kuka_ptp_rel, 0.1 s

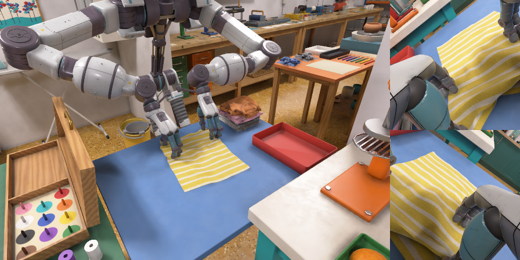R joints 95 70 -108 127 23 -55 82, 562 -280 21, 0 1 -100, 100 2 0, 73, tips 22 10 153, 30 104 154, 6 103 154. L joints 80 27 -92 120 20 -90 88, 548 -78 20, 1 0 -100, -100 9 -1, 68, tips 21 -14 153, 30 -100 155, 5 -104 154. Torso joints 486. Base. Camera 1302 -621 585, -73 46 -51, 55 83 -5

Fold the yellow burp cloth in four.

R: PTP_REL {A1 -0.06, A2 0.08, A3 0.01, A4 0.11, A5 -0.08, A6 -0.03, A7 0.03}
R: GRIP(81.8)
R: SET_thumb({thumb_x 0.3, thumb_y -1.4, thumb_z 0.0})
R: SET_index({index_x 0.0, index_y 2.1, index_z 0.0})
R: SET_middle({middle_x -0.5, middle_y 2.1, middle_z -0.4})
L: PTP_REL {A1 -0.05, A2 -0.05, A3 -0.04, A4 -0.02, A5 -0.07, A6 -0.02, A7 0.03}
L: GRIP(74.0)
L: SET_thumb({thumb_x 0.0, thumb_y 1.1, thumb_z 0.0})
L: SET_index({index_x 0.0, index_y -1.1, index_z 0.0})
L: SET_middle({middle_x 0.2, middle_y -1.3, middle_z 0.3})
